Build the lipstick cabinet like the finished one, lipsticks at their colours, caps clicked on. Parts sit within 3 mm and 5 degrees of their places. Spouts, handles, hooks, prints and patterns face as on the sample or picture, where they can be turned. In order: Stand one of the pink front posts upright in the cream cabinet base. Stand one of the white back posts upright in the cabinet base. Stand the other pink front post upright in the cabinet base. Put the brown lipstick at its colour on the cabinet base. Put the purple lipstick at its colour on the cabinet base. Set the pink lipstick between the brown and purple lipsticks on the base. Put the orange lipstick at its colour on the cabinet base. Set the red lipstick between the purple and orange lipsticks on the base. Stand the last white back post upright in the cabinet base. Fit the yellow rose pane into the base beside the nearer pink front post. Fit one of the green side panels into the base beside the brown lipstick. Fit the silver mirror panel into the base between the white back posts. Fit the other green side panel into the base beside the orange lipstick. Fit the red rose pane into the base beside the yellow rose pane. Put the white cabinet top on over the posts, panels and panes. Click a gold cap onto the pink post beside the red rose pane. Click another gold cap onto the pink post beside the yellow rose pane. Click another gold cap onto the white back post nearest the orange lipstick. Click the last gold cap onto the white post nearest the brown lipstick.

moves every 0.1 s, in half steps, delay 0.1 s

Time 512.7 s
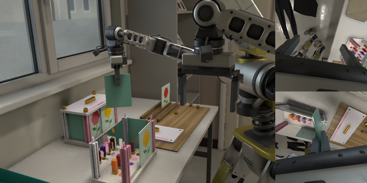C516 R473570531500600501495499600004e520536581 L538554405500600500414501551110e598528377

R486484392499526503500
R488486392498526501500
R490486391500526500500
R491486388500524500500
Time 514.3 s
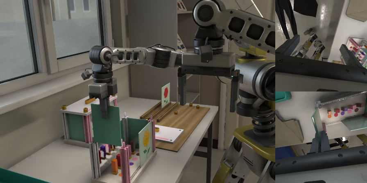C516 R467584474500600500540500591004e518541523 L538554405500600500414500551110e598528377

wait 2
R501504502
R503510501
R503514501
R500514500
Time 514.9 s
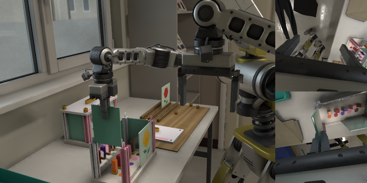C516 R467586474500600500540500591004e517542525 L538554405500600500414500551110e598528377

hold
R500502500
hold
hold
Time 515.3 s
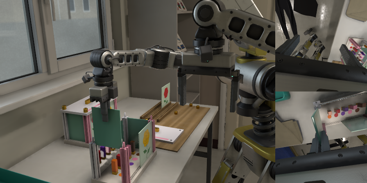C516 R467587474500600500540500591004e517542525 L538554405500600500414500551110e598528377

R500510500
R500522500
R501542502
R501560502
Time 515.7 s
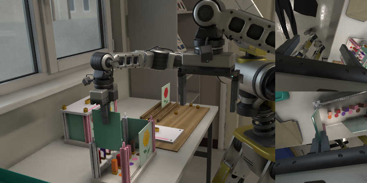C516 R467592474500600500540500592004e516545527 L538554405500600500414500551110e598528377

R500572500
R500576500
R500578500
R500576500
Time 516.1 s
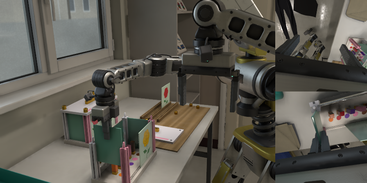C516 R467609474500600500540500592004e515553529 L538554405500600500414500551110e598528377

R500568500
R500558500
R502540499
R500524500500500500521
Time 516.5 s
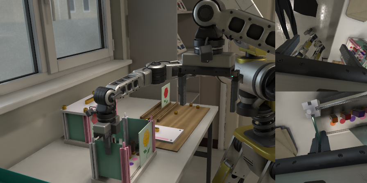C516 R468622474500600500540500591004e515559528 L538554405500600500414500551110e598528377

R501510502
hold
hold
R499496498
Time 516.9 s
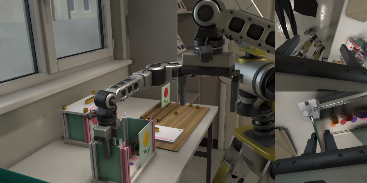C516 R468623474500600500540500592025e515560528 L538554405500600500414500551110e598528377

R499486498
R500472500
R500450500
R501434502
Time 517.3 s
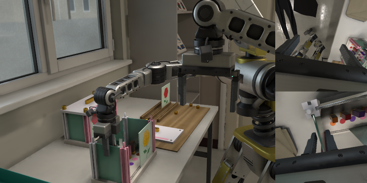C516 R467617474500600500540500591025e514557529 L538554405500600500414501551110e598528377

R501438504
R503454509501498497500
R509472531501494497500
R517484553500490500500
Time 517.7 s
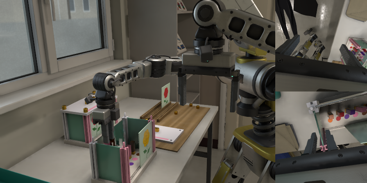C516 R469606477500600501538499592025e513551533 L538554404500600500414500551110e598528377

R527492580500484500500
R533496595500480500500
R535498602500478500500
R535500602500478500500
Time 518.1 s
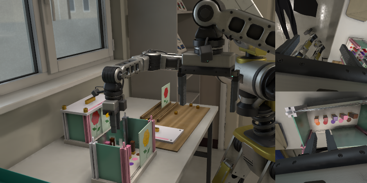C516 R475605496499600500525500597025e511549559 L538554405500600500414500551110e598528377

R535500602499480498500e521490609
R536500604501480497500e527496603
R536500604502478499500e534504598
R534502605502478499500e545500599
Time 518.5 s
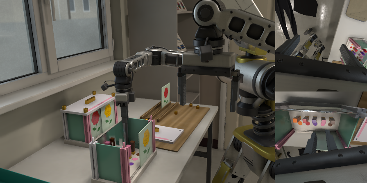C516 R483605519499600500510500600025e518548582 L538554405500600500414500551110e598528377

R534502605502478499500e551504594
R535500602500478500500e558506589
R535500602500478500500
R533500603502480499500
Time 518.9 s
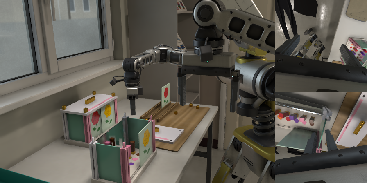C516 R491605541499600500493500600025e531550602 L538554405500600500414500551110e598528377

R533500603501480497500
R535500602501478497500
R535500602502478499500
R535500602502480499500
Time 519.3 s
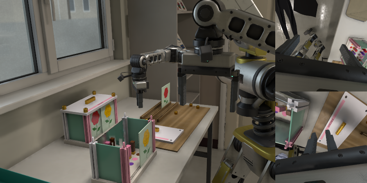C516 R499605564499600501477499597025e548553616 L538554405500600500414500551110e598528377

R535500602500480500500
R533500603500478500500
R533500603502478499500
R535502602502478499500
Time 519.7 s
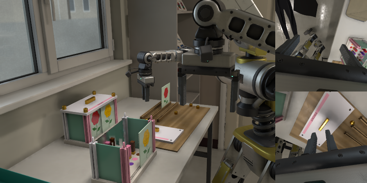C516 R506605583499600500464499593025e563556623 L538554405500600500414500551110e598528377

R535500602502478499500
R533500603500480500500e573522507
R533500603500478500500
R535500602502478499500
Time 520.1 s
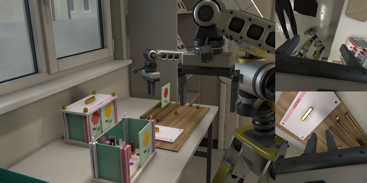C516 R514605606499600500450499586025e581560626 L538554405500600500414500551110e598528377

R536500604502478499500
R535500602502478499500e544510497
R533500603503478501500e535512496
R533500603503478501500e526504497
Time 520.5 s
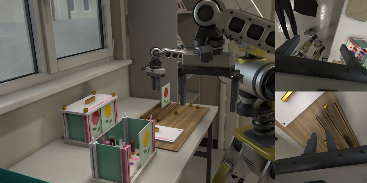C516 R523605631499600501435498576025e594563626 L538554405500600500414500551110e598528377

R535500602502478499500e518500498
R535500602502478499500e510500498
R533500603500478500500e502498499
R533502603502478499500e494494500
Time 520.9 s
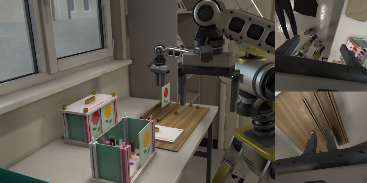C516 R531605654498600501423498564025e597563625 L538554405500600500414500551110e598528377

R533502601502478499500e485492501
R532502599503478501500
R529508592503480501500
R524512578502484499500
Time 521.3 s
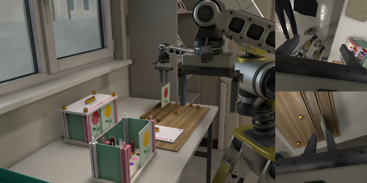C516 R538606675498600501414498552025e592561626 L538554405500600500414500551110e598528377

R515516552502490499500
R506516528502494499500
R502510510
hold
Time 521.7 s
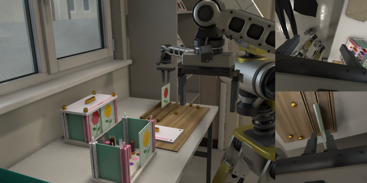C516 R541609683498600501412498547025e587560626 L538554405500600500414500551110e598528377

hold
hold
hold
R496514501
R496530501
